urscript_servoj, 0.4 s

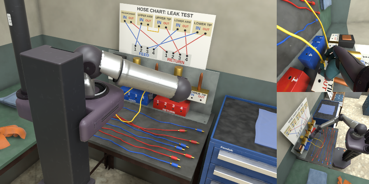R joints 54 109 74 81 -69 21 -105, 672 26 124, 72 2 -70, -3 100 -1, 5, tips 18 33 107, 18 59 108, 6 46 63, -10 43 56, -22 42 50. Torso joints 908. Base. Camera -553 -469 802, 80 36 -47, 44 -90 5
servoj([0.9416, 1.9029, 1.2918, 1.4076, -1.1982, 0.3738, -1.8413])
rq_move(243)
set_thumb([0.018, 0.033, 0.107])
set_index([0.018, 0.059, 0.108])
set_middle([0.006, 0.046, 0.063])
set_ring([-0.010, 0.043, 0.056])
set_little([-0.022, 0.042, 0.050])
set_torso([0.908])
set_base([0.000, 0.000, 0.0000])

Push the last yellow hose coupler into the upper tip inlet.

servoj([0.9119, 1.9377, 1.3649, 1.3217, -1.1124, 0.4843, -1.9955])
rq_move(255)
set_thumb([0.021, 0.058, 0.090])
set_index([0.024, 0.035, 0.090])
set_middle([0.007, 0.045, 0.062])
set_ring([-0.011, 0.043, 0.055])
set_torso([0.907])
set_base([0.000, 0.000, -0.0001])
